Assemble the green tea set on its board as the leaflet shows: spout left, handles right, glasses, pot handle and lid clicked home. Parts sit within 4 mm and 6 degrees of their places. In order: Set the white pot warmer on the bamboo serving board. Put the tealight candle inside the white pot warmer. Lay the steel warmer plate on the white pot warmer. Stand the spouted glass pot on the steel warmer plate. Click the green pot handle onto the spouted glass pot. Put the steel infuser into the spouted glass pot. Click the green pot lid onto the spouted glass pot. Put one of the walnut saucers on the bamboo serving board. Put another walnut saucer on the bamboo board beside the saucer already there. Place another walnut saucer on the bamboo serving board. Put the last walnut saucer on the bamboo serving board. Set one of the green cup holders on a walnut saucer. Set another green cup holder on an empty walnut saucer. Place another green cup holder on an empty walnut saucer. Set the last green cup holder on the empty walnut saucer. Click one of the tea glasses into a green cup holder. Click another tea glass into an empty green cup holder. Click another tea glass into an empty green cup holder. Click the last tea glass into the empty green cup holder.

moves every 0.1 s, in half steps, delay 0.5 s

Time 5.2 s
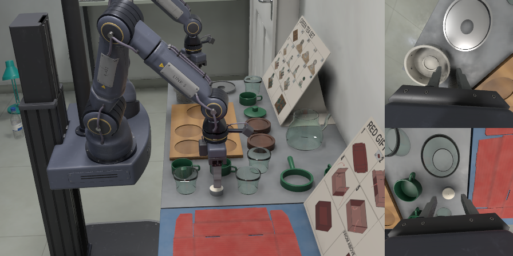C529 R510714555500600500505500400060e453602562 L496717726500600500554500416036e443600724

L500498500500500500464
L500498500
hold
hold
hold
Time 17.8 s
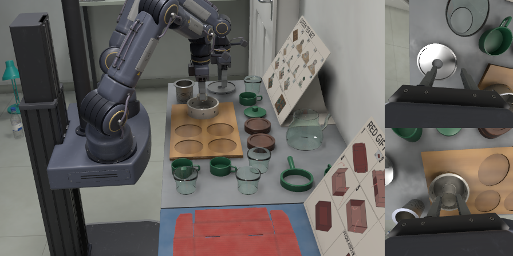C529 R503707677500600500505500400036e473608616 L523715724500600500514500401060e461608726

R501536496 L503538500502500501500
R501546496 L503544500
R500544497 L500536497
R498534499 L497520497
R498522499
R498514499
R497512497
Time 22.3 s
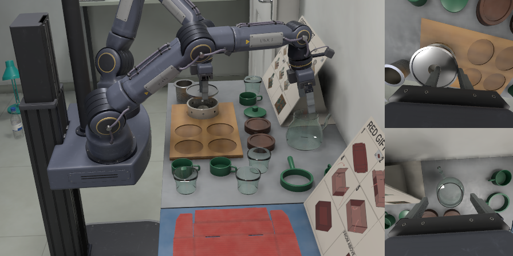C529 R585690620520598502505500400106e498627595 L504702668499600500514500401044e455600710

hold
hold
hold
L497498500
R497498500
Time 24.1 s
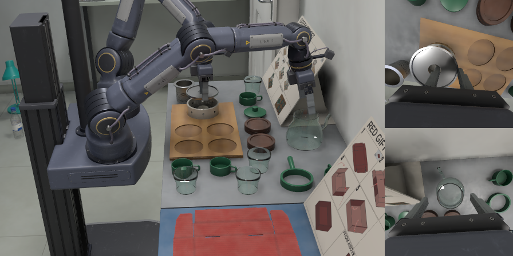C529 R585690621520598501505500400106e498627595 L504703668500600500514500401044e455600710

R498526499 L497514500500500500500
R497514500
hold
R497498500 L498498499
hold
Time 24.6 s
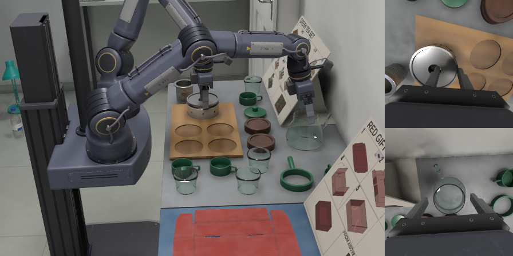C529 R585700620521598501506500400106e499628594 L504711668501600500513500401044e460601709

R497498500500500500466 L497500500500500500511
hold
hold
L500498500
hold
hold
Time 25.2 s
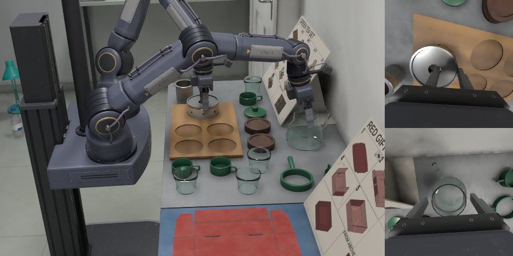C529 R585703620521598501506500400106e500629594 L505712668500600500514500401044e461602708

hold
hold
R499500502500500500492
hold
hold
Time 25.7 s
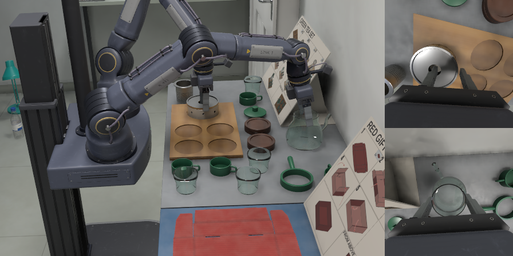C529 R584702620521598501506500400079e500628594 L505712668500600500514500401055e461602708

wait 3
R493472505501498498500 L497470500
R482446511501494498500 L498444506
R453426533500480500500 L497430534
R422430554500466500500 L496436568
R402446571500458500500 L496452602
R392468576500454500500 L496470621
R389482579500452500500 L496478629
R388482580500452500500 L497478632
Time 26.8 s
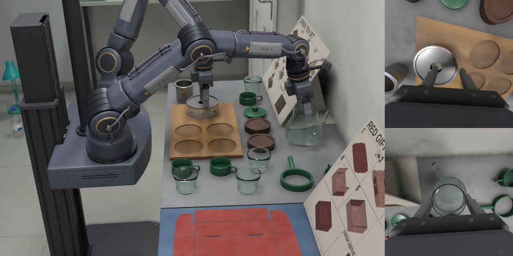C529 R582696622521598502509500400079e496623593 L504705669500600500514500401055e455600712

R391482577500452500500 L496478629
R389482579500452500500e468480494 L495478634
R388482577500452503500e473484498 L497478632
R389482576500452503500e478484504 L498478628
R388480577500452500500e478486510 L498480625
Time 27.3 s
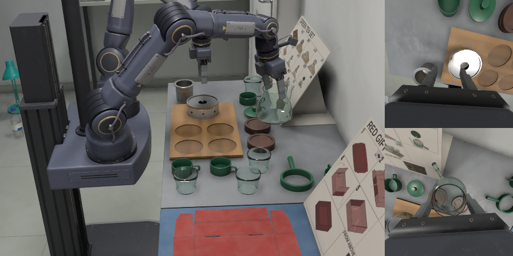C529 R556686641519598510547500412079e481609591 L504695698500600499514499401055e438598722

R393482574500454500500e483490514 L495484610
R397484570500456500500 L496498578
R411486560502462501500 L498510546
R435496541502472501500 L500512518
R461506524502484501500
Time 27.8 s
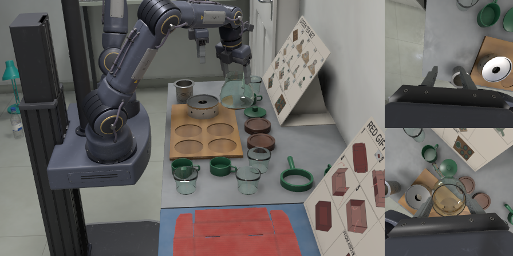C529 R527682661513598517581500441079e473604591 L503689733500600499514499401055e432598724

R481508510500492500500
R492506503
hold
R500502497
hold
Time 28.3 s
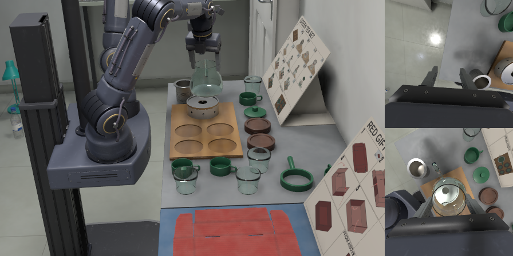C529 R505680677506598520595500470079e471603595 L503690748500600500514500401055e435599725

hold
hold
hold
hold
hold
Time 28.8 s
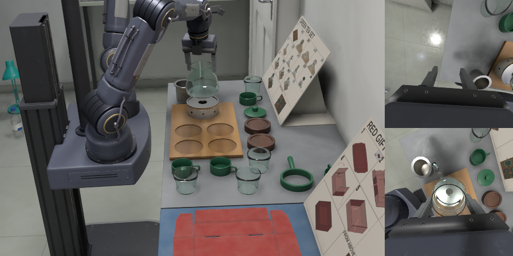C529 R504681678506598520596500472079e472603596 L503690748500600500514500401055e435599725

hold
R498496496 L498498496
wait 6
R497516497
R495530496
R495530496
R498520496
R500514497
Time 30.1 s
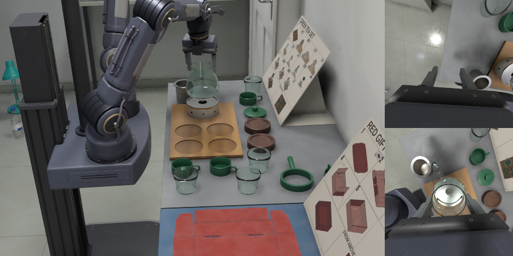C529 R504681677506598520596500472079e472603595 L503690747500600500514500401055e435599725

R500512497
R498506499
hold
hold
R497500497500500500515
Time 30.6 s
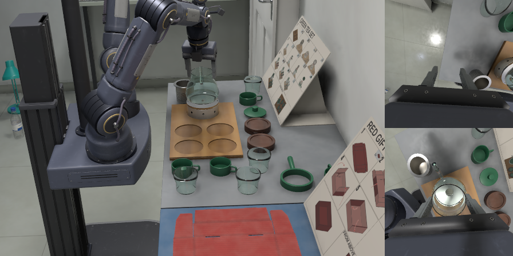C529 R503688677506598520596500472079e473604596 L503690747500600500514500401055e435599725

hold
hold
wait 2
R498500499
R500484497500502500500
R501458493500504500500
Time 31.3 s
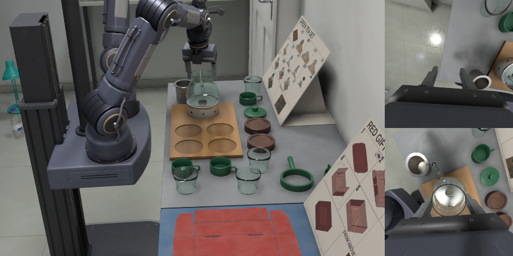C529 R503689677506598520596500472079e473604597 L503690747500600500514500401055e435599725

R511438478500514500516
R528434450497530500500
R545456420496546502500
R557494398496558502500
R561522386496564502500
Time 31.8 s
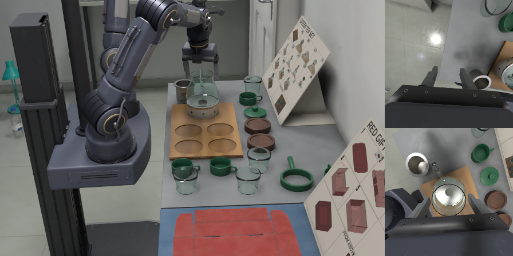C529 R504686677506598520596500471094e472604596 L503690747500600500514500401055e435599725

R561532386496566505500
R563536385496568505500
R563536388496566505500
R560536388496566505500
R560536388498566506500
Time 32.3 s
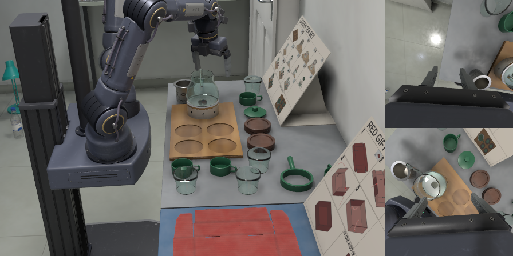C529 R516679656512598513575500434110e466600586 L503690747500600500514500401055e435599725

R560536388499566504500
R559536389499566504500
R559536389499566504500
R560536388500566506500
R558534394500564506500
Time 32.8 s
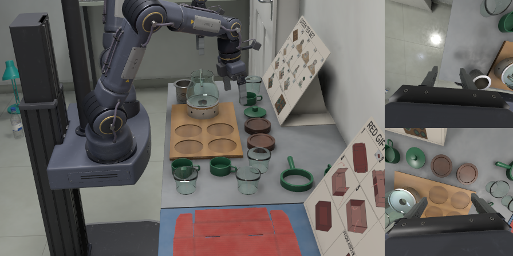C529 R533689627511599503523500403110e467602582 L503690747500600500514500401055e435599725

R559536389502566504500
R559536389502566504500
R560536391503566503500
R555534400503562503500
R549532410503554503500
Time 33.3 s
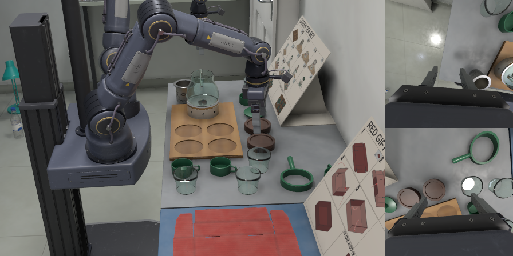C529 R549698598506600497463500407110e477608580 L503690747500600500514500401055e434599725

R538528432504540501500
R522524456503526500500
R510518479500514500500
R504512493 L497498500
R501506498
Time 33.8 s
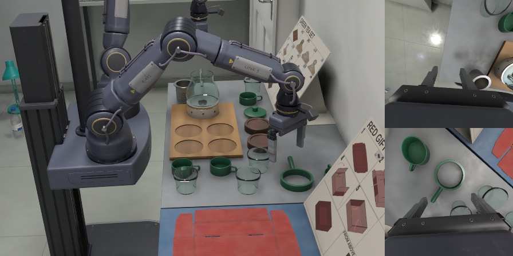C529 R564708571500600499419499442110e491621576 L503690747500600500514500401055e434599725

hold
R497500500
hold
hold
hold
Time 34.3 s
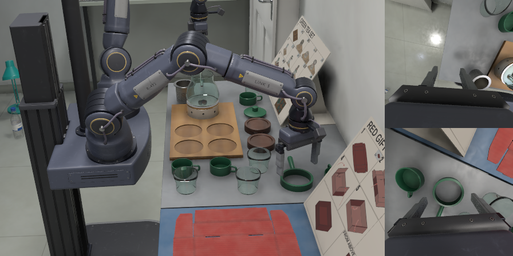C529 R568713565499600500412499453110e495627574 L503690747500600500514500401055e434599725

hold
hold
R499498502
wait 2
R497500500
hold
R497512500
R500534500501500498500
R500550500e512520489
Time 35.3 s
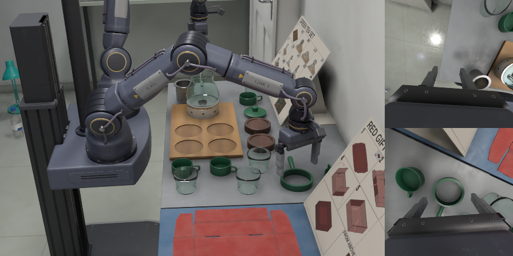C529 R568713565500600499412499453110e495626574 L503690747500600500514500401055e434599725

R498548499
R498534499
R497516500
R497502500
hold
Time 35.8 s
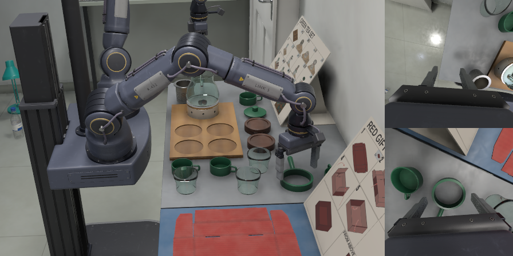C529 R568719565500600500412500453110e497629573 L503690747500600500514500401055e434599725

R500498500500500500473
hold
hold
R497498500
hold
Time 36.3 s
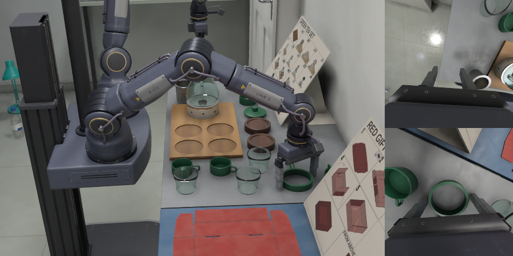C529 R568724565500600500412500453110e498630572 L503690747500600500514500401055e434599725

hold
hold
hold
hold
hold
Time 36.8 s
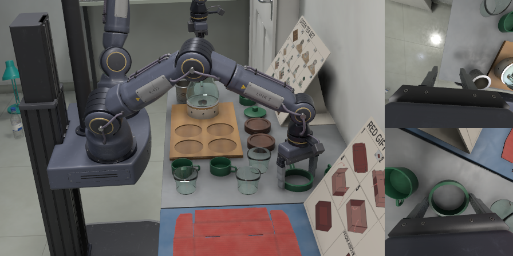C529 R568724565500600500412500453093e498631572 L503690747500600500514500401055e434599725

R496472502
R493442508500494497500
R483414525500478497500
R472406547498462499500
R459420568497444500500
R449446583497432500500
R447464589498428499500
R448468590498428499500
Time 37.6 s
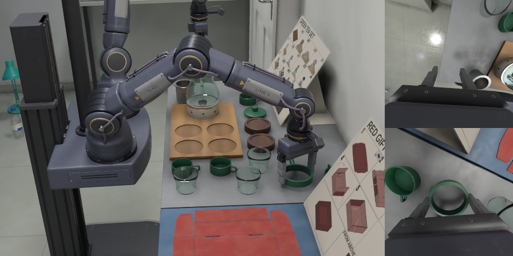C529 R567716566501600500413501450092e494625573 L503690747500600500514500401055e434599725

R447472589498428499500
R445472590501426498500
R447472589501426498500
R448472590501426498500
R447472592500426497500
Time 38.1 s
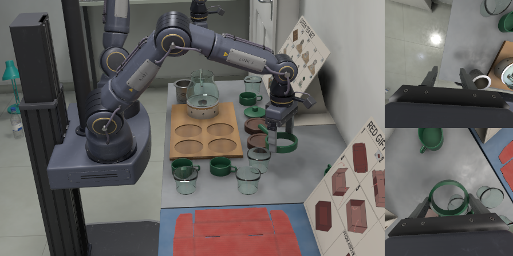C529 R556700586503600499453500412093e481611577 L503690747500600500514500401055e434599725

R447474589501430498500
R447472592501428498500
R448472590501428498500
R447472589503428497500
R445472590504428498500
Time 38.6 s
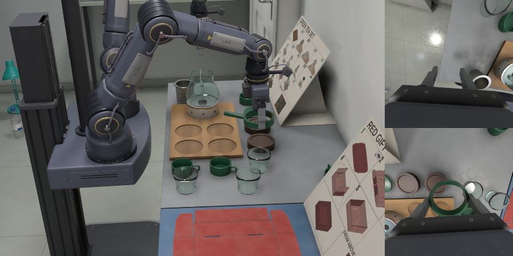C529 R544694608505600501514500401093e474606578 L503690747500600500514500401055e435599725

R445472590503426500500
R445474590503426500500
R445474590503428500500
R444472589503426500500
R444472589504426501500
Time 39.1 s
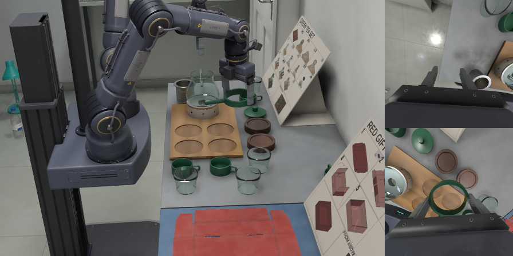C529 R530687632505600505572500431093e470603580 L503690747500600500514500401055e435599725

R445472588504428501500 L498498499
R452476577503438500500e528518538
R459482562503448500500e525518535
R470494543502462501500
R479504527502476501500
